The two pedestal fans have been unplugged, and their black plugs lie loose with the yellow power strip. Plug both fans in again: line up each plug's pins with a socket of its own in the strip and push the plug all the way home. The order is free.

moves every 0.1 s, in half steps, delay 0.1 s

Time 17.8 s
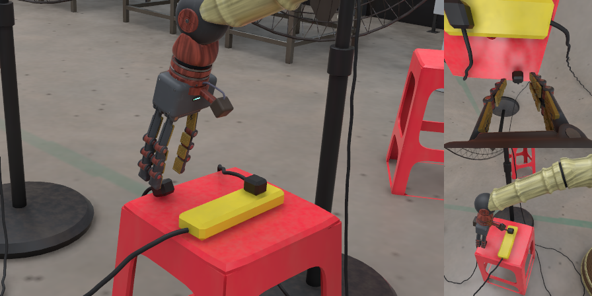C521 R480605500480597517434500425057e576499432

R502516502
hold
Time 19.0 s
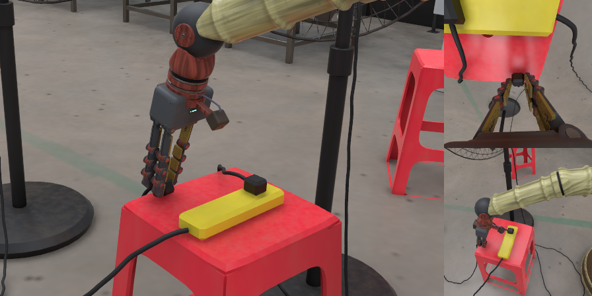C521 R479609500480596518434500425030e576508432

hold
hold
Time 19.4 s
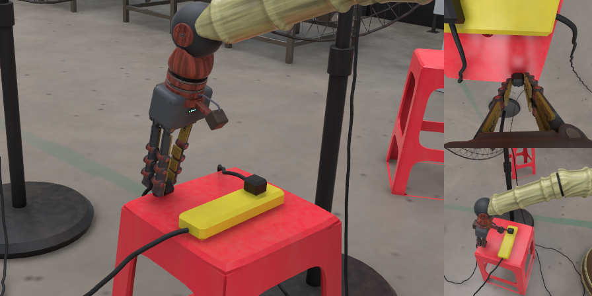C521 R479609500481596518434501425029e576509432

hold
hold
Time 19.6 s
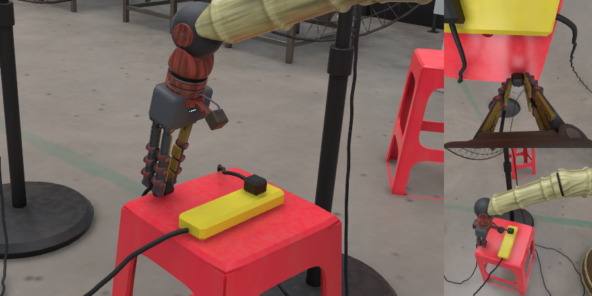C521 R479609500481596518434501425029e576509432

hold
R511484493502500502500
R515470490
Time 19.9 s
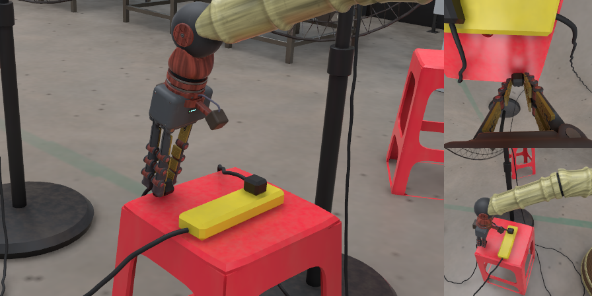C521 R479609500480596518434501425029e576509432

R518460484505500506500
R524462479509502509500
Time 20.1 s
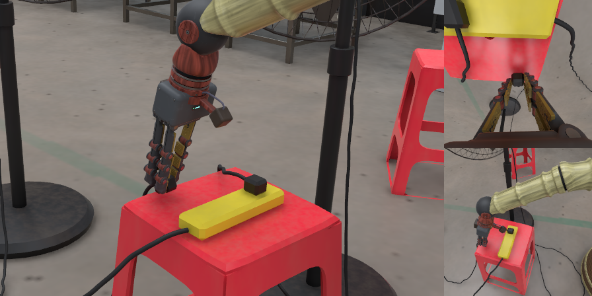C521 R480605499479596519434501425029e576501432

R530466477511502511500
R537466472511502511500
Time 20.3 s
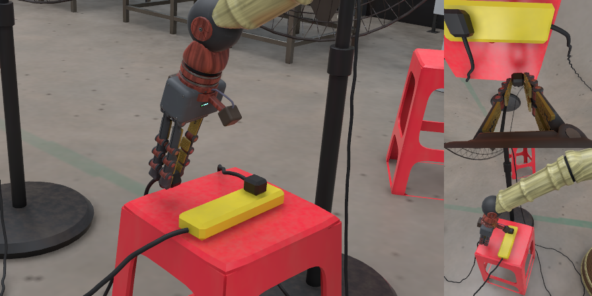C521 R483602497475594524433501426029e577490430

R549468465511504513500
R554472458511504513500
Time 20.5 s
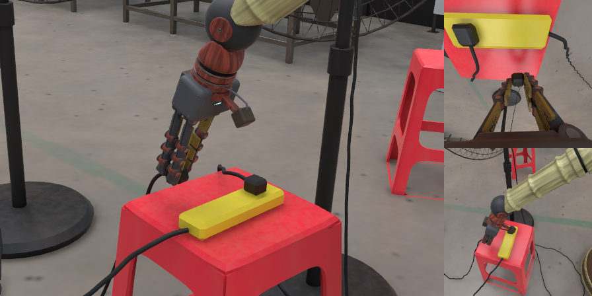C521 R487599494471592528433501426029e580479428

R552478458509504511500
R546486463509502509500
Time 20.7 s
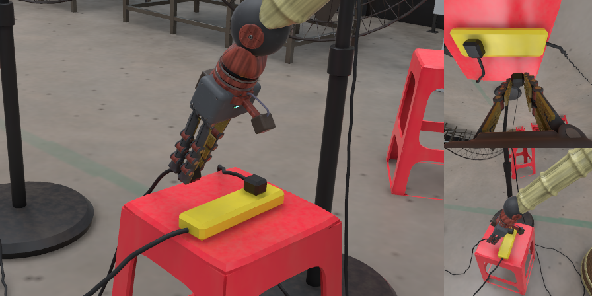C521 R493597489466588533431501427029e584470424

R543492465509502509500
R539496468509504509500e529498469
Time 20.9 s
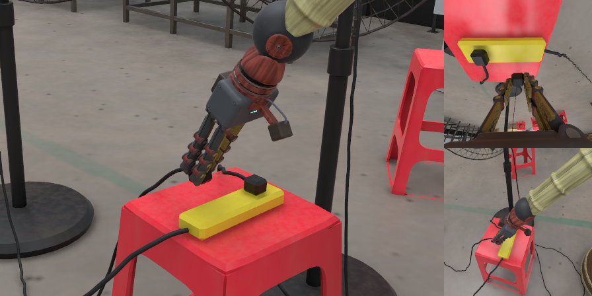C521 R497596486463586536431501428029e587465421

R535498470509504509500
R535504472509502509500
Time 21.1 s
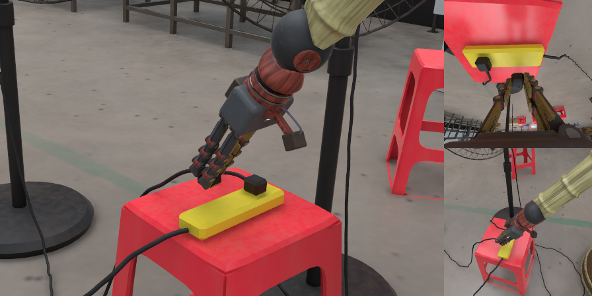C521 R500596483461584539430501428029e592465417

R530508479511502511500
R522516484511502511500
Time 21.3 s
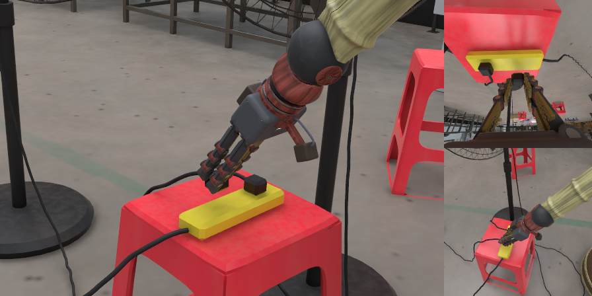C521 R504596480458580543429501429029e598468412

R515518490507502509500e526552477
R508512495e502522496
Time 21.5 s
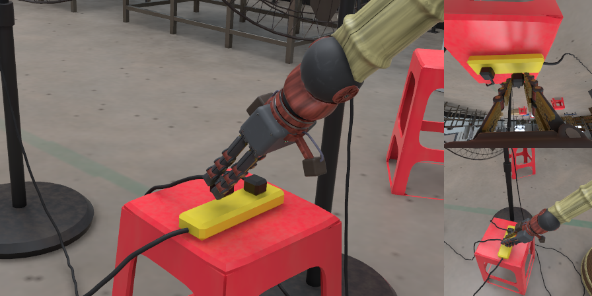C521 R506598478455577546429501430029e605475407

R504506498e490508503
Re488504503
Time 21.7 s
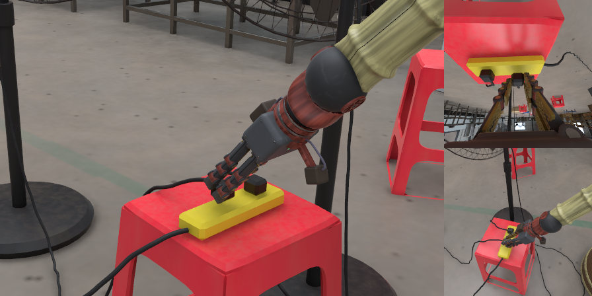C521 R506599478454576547429500430029e606478406

hold
hold
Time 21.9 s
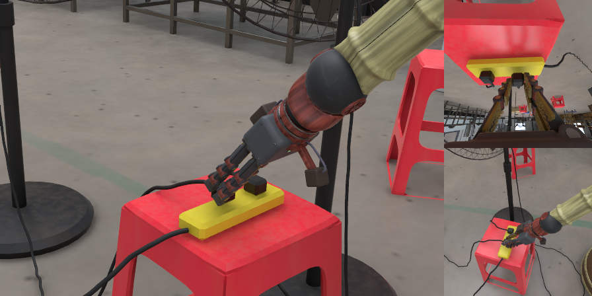C521 R506600478454576547429500430029e606478406

hold
hold
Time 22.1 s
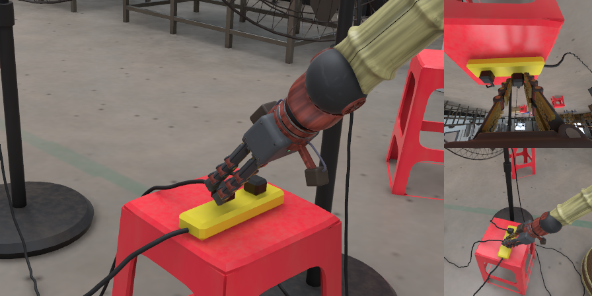C521 R506600478454576547429500430029e606478406

hold
hold
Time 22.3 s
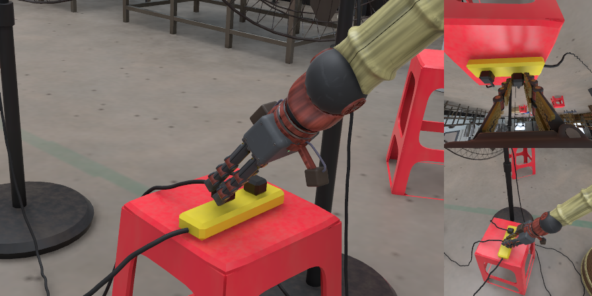C521 R506600478454576547429500430029e606478406

hold
hold
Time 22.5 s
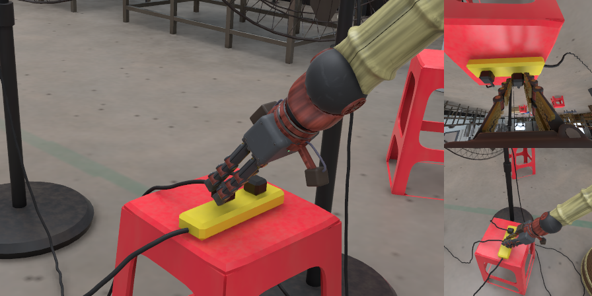C521 R506600478454576547429500430029e606478406

hold
hold
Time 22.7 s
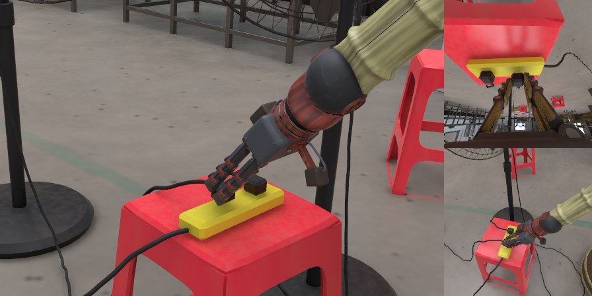C521 R506600478454576547429500430029e606478406

hold
hold
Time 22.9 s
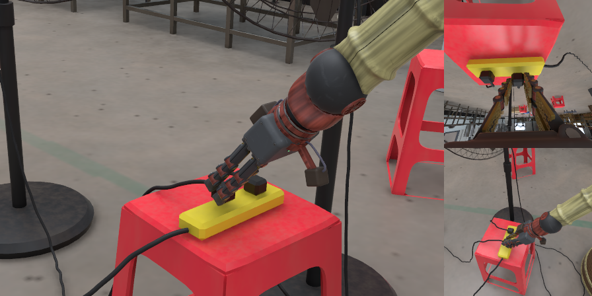C521 R506600478454576547429500430029e606478406

hold
hold
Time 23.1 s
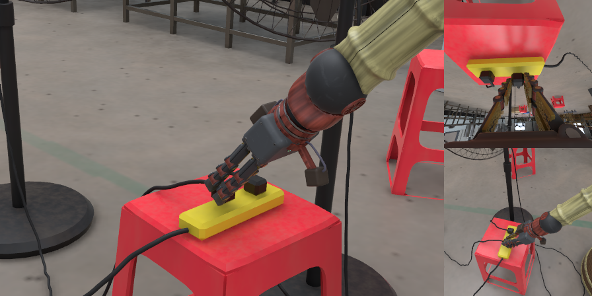C521 R506600478454576547429500430029e606478406

R502496500
hold
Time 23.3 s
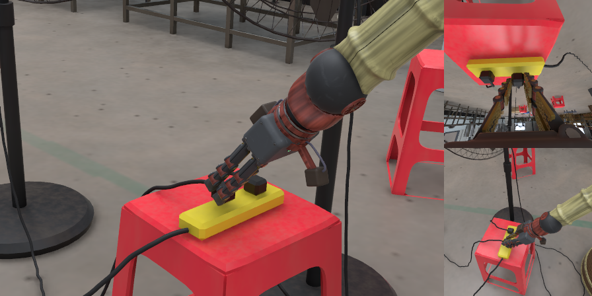C521 R506600478454576547429500430029e606478406

hold
hold
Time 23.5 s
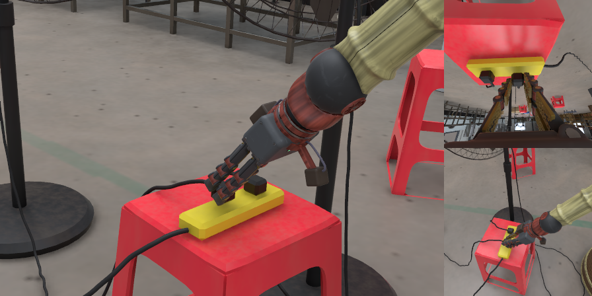C521 R506600478454576547429500430029e606478406

hold
hold
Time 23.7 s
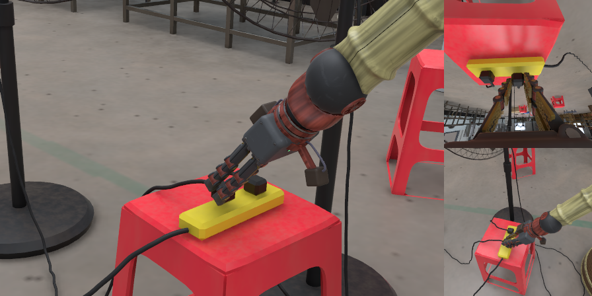C521 R506600478454576547429500430029e606478406

hold
hold
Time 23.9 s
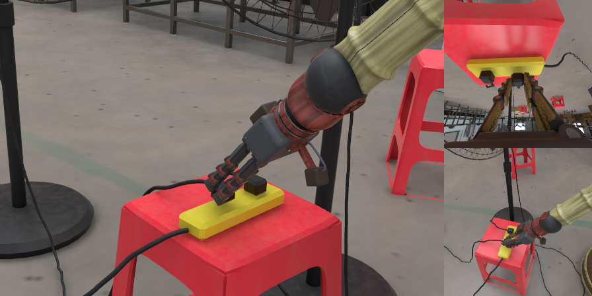C521 R506600478454576547429500430029e606478406

hold
hold
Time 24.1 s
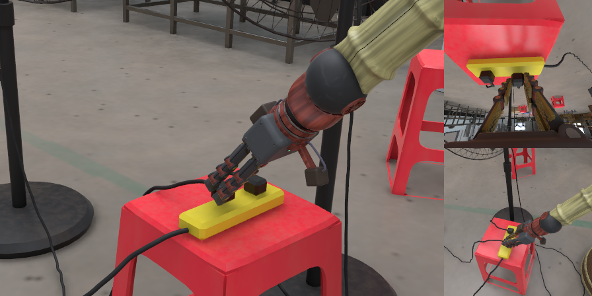C521 R506600478454576547429500430029e606478406

hold
hold
